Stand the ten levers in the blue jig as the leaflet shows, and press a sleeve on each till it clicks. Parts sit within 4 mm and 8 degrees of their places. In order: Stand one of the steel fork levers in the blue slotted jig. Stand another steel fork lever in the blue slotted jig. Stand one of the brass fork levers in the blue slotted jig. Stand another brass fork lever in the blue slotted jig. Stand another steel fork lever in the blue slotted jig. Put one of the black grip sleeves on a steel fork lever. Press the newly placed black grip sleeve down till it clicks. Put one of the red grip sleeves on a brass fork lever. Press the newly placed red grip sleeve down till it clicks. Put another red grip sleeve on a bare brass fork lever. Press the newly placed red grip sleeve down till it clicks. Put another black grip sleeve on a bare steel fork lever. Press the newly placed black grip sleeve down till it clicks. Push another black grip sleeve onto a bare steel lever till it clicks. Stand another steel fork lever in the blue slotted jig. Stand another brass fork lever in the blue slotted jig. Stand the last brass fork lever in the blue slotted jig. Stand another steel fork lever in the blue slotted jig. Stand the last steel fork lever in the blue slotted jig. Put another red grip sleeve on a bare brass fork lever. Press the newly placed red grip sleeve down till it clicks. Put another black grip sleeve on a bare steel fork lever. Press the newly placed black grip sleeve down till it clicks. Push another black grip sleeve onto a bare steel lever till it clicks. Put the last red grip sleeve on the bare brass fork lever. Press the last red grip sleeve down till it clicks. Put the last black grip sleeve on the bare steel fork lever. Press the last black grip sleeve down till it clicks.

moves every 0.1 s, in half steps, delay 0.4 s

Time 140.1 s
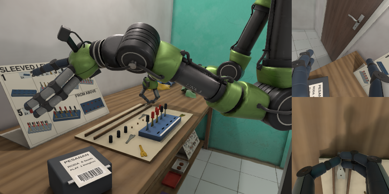C515 R506585529500600500593500464000t500492629i512508631m488508630e595529474 L440526357416550481462468587126t500575645i512426647m488426647e575532363

hold
hold
hold
hold
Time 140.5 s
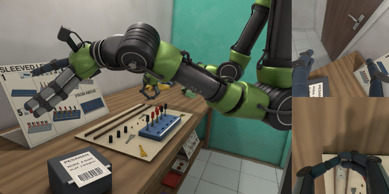C515 R506580529500600500593500463000t500492629i512508631m488508630e594529474 L440526357416550481462468587126t500575645i512426647m488426647e575532363

R502482498507498505500
R503464494514496511500
R509444483527492519500
R516430470540486526500
R525420454555480532500
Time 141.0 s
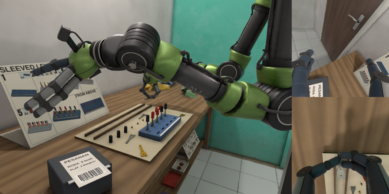C515 R506579529500600500593500463000t500492629i512508631m488508630e594529474 L440526357416550481462468587126t500575645i512426647m488426647e575532363

R531416441567474536500
R537422429573468536500
R543430420575466534500
R546444413576462530500
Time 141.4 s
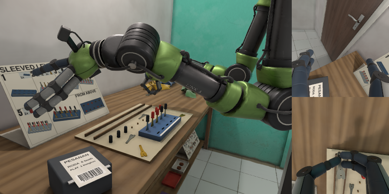C515 R507570527488598516594516470000t500492629i512508631m488508630e601531469 L440526357416550481462468587126t500575645i512426647m488426647e575532363

R548458405575458526500
R550474401575456522500
R553484400576454520500
R553494398576454520500
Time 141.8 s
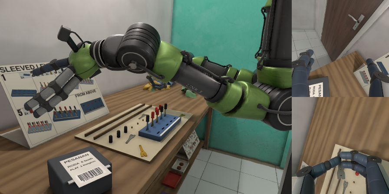C515 R513557516465580549591541498000t500492629i512508631m488508630e623533456 L440526357416550481462468587126t500575645i512426647m488426647e575532363

R555502396573454521500
R556510390571452523500
R557518386567450524500
R558532384560450525500
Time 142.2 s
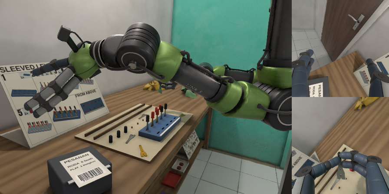C515 R520552501443550565581543539000t500492629i512508631m488508630e647527451 L440526357416550481462468587126t500575645i512426647m488426647e574532363

R554542390553454524500
R542548414538464517500
R527546442525474511500
R512544468515484505500
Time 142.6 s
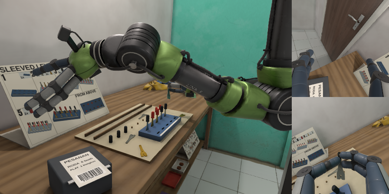C515 R528552484422515561562530573000t500492629i512508631m488508630e662521454 L440526357416550481462468587126t500575645i512426647m488426647e574532363

R503540484510492502500
R499534494t500506496i500495498m500498500
R498528500502498498500
R498518502
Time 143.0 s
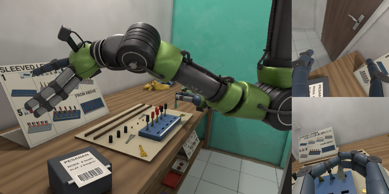C515 R534559470411496545544518588000t500492629i512508631m488508630e666519457 L440526357416550481462468587126t500575645i512426647m488426647e574532363

hold
hold
hold
hold
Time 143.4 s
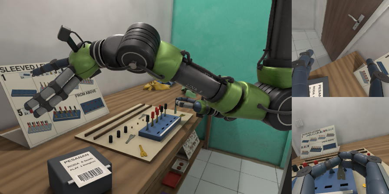C515 R534565469410494543542515590000t500492629i512508631m488508631e663521456 L440526357416550481462468587126t500575645i512426647m488426647e574532363

R502508498
R502514498500498500500
R500518498
R500516500500498500500
R498514500
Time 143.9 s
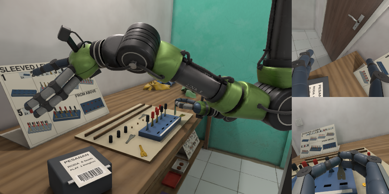C515 R534565469410495543542515590000t500492629i512508631m488508631e662521456 L440526357416550481462468587126t500575645i512426647m488426647e574532363

R498510502
R499508504
R501504504502500498500
R500504500509500496500
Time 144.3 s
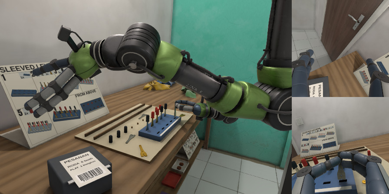C515 R534568469409495542541515590000t500492629i512508631m488508631e661522455 L440526357416550481462468587126t500575645i512426647m488426647e574532363

R499504494516500493500
R500506488518500491500
R502510486518500489500
R504514489516500493500
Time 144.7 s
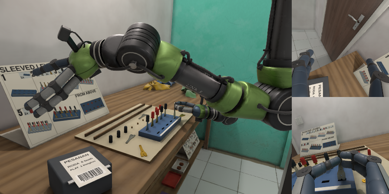C515 R534569469409495542541514590000t500492629i512508631m488508631e659523454 L440526357416550481462468587126t500575645i512426647m488426647e574532363

R506514491509500494500
R505512495
R503508496
R502506498t500505497i500494496m500496497
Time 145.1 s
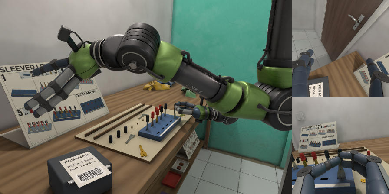C515 R533571468409495541541504591000t500492629i512508631m488508631e660522456 L440526357416550481462468587126t500575645i512426647m488426647e574532363

hold
hold
hold
Rt500502498i500497498m500498498
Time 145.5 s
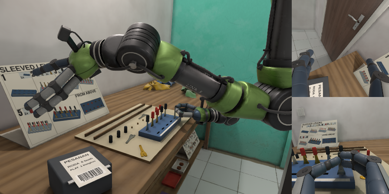C515 R534573467409496541541499591000t500492629i512508631m488509632e660522458 L440526357416550481462468587126t500575645i512426647m488426647e574532363

Rt500499500i500499500m500500499
Rt500498500i500502500m500502500
Rt500497500i500503500m500503500
Rt500494500i500507500m500507500
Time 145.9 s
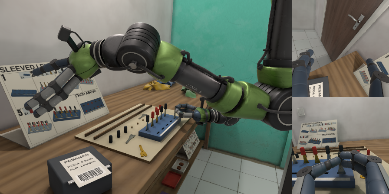C515 R534573467409496541541499591000t500492629i512508631m488509632e660522458 L440526357416550481462468587126t500575645i512426647m488426647e574532363

Rt500492501i500509500m500508500
Rt500493501i500507500
Rm500503500
Ri500501500m500501499
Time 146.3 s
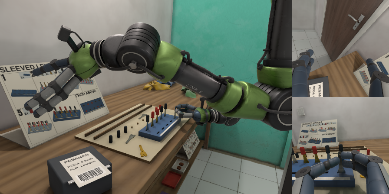C515 R534573467409496541541499591004t500489629i512510631m488511631e660522458 L440526357416550481462468587126t500575645i512426647m488426647e574532363

hold
R509492496502498502500
R521478487504496503500
R528466479513494504500
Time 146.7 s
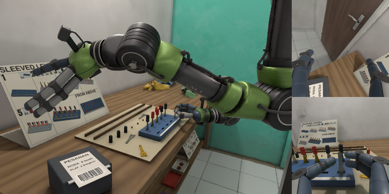C515 R534573467409496541541499591019t500482630i512518631m488517631e660522458 L440526357416550481462468587126t500575645i512426647m488426647e574532363

R525458472530492503500
R512456468552492505500
R495454460572492509500
R482456454585494511500
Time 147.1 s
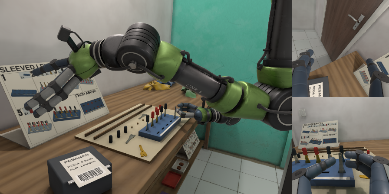C515 R536571466408495540540498592019t500482630i512518631m488518630e661522458 L440526357416550481462468587126t500575645i512426647m488426647e574532363

R472460452593494513500
R468468452598496512500
R468476454598496510500
R468480454598496508500
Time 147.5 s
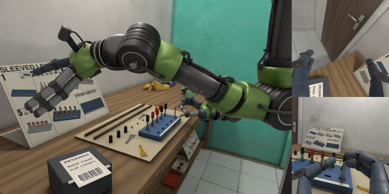C515 R537564460407481532537472589019t500482630i512518631m488518630e665519462 L440526357416550481462468587126t500575645i512426647m488426647e574532363

R467484455601496506500
R467488457601496506500
R467490459599494504500
R468490462595494503500
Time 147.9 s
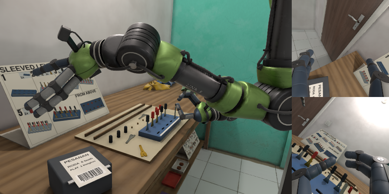C515 R532558452409462514538432562019t500482630i512518631m488518630e662521465 L440526357416550481462468587126t500575645i512426647m488426647e574532363

R472492464589492502500
R473494467583490501500
R474496465585486501500
R473494467584484499500e487506496 Le500500500
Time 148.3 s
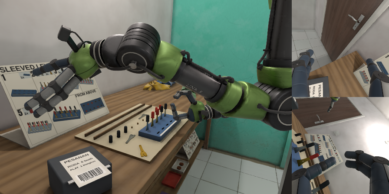C515 R526556444410458488540410517019t500482630i512518631m488518630e659523465 L440526357416550481462468587126t500575645i512426647m488426647e574532363

R480496476563488499500
hold
R498494489518494499500
hold
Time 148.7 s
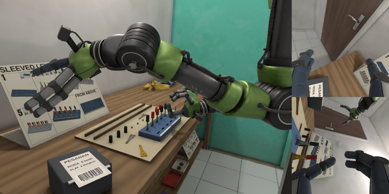C515 R521555438412469464541412474019t500482630i512518631m488518630e657523465 L440525357415550481462468587126t500575645i512426647m488426647e575532363

hold
hold
hold
R490498488529492499500
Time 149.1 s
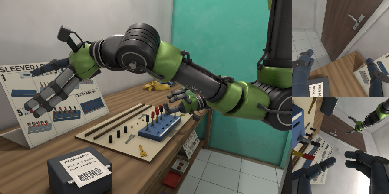C515 R519555436413478455542419458019t500482630i512518631m488518630e656524464 L440526357416550481462468587126t500575645i512426647m488426647e575532363

R480496474559484499500
R470494464582476499500
R468496462590470498500
R466498461592466498500
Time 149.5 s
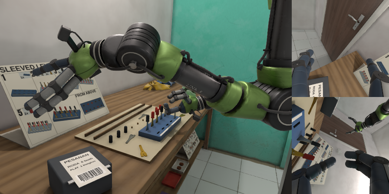C515 R520555435414479454542420457019t500482630i512518631m488518630e656524464 L440526357416550481462468587126t500575645i512426647m488426647e574532363

R467500459590462498500
R467502457590460498500
R469504458588456498500
R469506458586452495500
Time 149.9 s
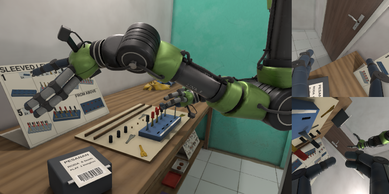C515 R515555430421504439549444433019t500482630i512518631m488518630e652526464 L440526357416550481462468587126t500575645i512426647m488426647e574532363

R467508457586450495500
R467512457585446493500
R467518455585444491500
R467522455583440489500
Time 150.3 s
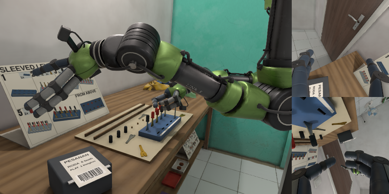C515 R509557422436538433565480427019t500482630i512518631m488518630e643529464 L440526357416550481462468587126t500575645i512426647m488426647e575532363

R467528455581438488500
R469534456578436486500
R471540458576434483500
R474542463570436482500
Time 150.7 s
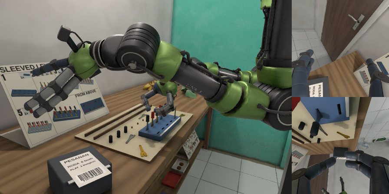C515 R504560415458571444585508447019t500482630i512518631m488518630e627532462 L440526357416550481462468587126t500575645i512426647m488426647e575532363

R479542468562442481500
R484542475550452483500
R491538484537462484500
R496534491525474486500
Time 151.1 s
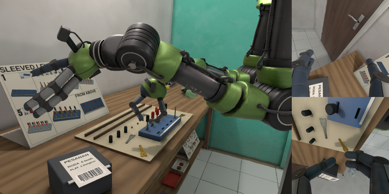C515 R499567409482594470598515487019t500482630i512518631m488518630e608532456 L440526357416550481462468587126t500575645i512426647m488426647e575532363

R499528496514484490500
R500518498
R502508500502498498500
hold
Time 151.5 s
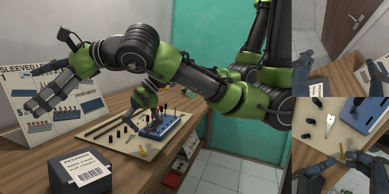C515 R497574405496600495598504517019t500482630i512518631m488518630e595530448 L440526357416550481462468586126t500575645i512426647m488426647e575532363

hold
hold
R502518500
R502534502
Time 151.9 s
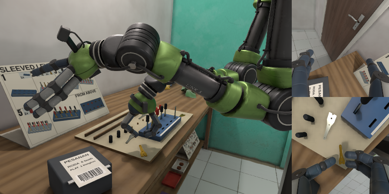C515 R497577405500600500598500522019t500482630i512518631m488518630e591528447 L440526357416550481462468587126t500575645i512426647m488426647e575532363

R504546503
R504546503500500500500
R504538501
R502530500
R502520500
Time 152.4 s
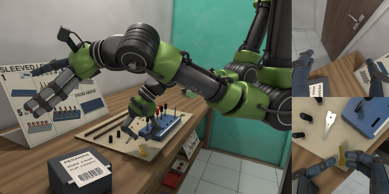C515 R496581405500600500598500522019t500482630i512518631m488518630e591528447 L440526357416550481462468587126t500575645i512426647m488426647e575532363

R502512500
hold
hold
hold
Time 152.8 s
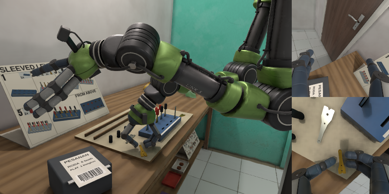C515 R497587405500600500598500522019t500482630i512518631m488518630e592529447 L440526357416550481462468587126t500575645i512426647m488426647e575532363

Rt500505500i500495500m500495500
hold
Rt500505500i500495500m500495500
Rt500505500i500494500m500495500
Rt500505500i500495500m500495500
Rt500505500i500494499m500495500
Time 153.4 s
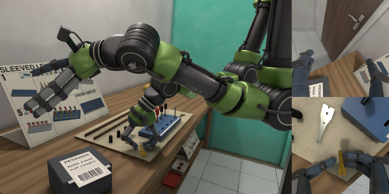C515 R497588405500600500598500522017t500482630i512517631m488517630e592529447 L440526357416550481462468587126t500575645i512426647m488426647e575532363

Rt500505500i500494499m500495500
Rt500505500i500496500m500499500
Rt500501499i500499499m500499499
Rt500502497i500497497m500497497
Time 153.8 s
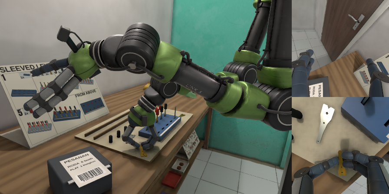C515 R497588405500600500598500522004t500489629i512510631m488510631e592529447 L440526357416550481462468587126t500575645i512426647m488426647e575532363

Rt500504496i500496496m500496497
Ri500496497
R502496500
R502490500
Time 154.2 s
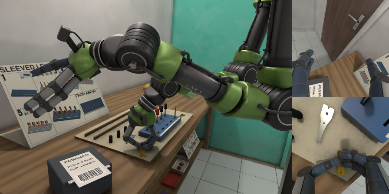C515 R497588405500600500598500522000t500492630i512508632m488509631e592529447 L440526357416550481462468587126t500575645i512426647m488426647e575532363

R502482500
R502474500
R502468500
R502462500
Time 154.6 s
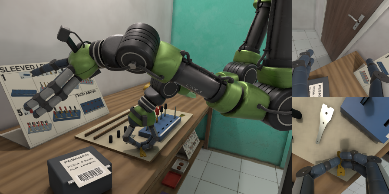C515 R497588405500600500598500522000t500491628i512507631m488508630e592529447 L440526357416550481462468587126t500575645i512426647m488426647e575532363

R502462502
R502464502
R502472502
hold
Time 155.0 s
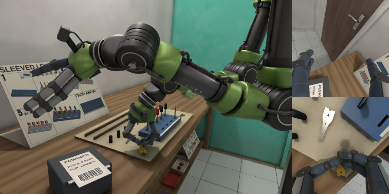C515 R497584405500600500598500522000t500491628i512507631m488508630e592529447 L440526357416550481462468587126t500575645i512426647m488426647e575532363

hold
hold
hold
R504482499505500507500
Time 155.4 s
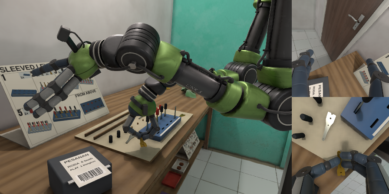C515 R497579405500600500598500522000t500491628i512507631m488508630e592529447 L440526357416550481462468587126t500575645i512426647m488426647e575532363

R504464501509500518500
R510448502517500531500
R513438506523500543500
R519430509533500553500
R522428512540500560500
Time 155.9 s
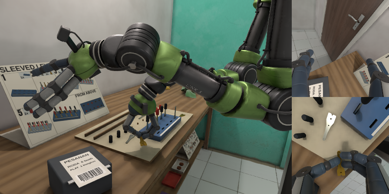C515 R497578405499600500598501522000t500491628i512507631m488508630e592529447 L440526357416550481462468587126t500575645i512426647m488426647e575532363

R523430516545496565500
R527436521547494565500
R530446526550490562500
R535456531552486558500
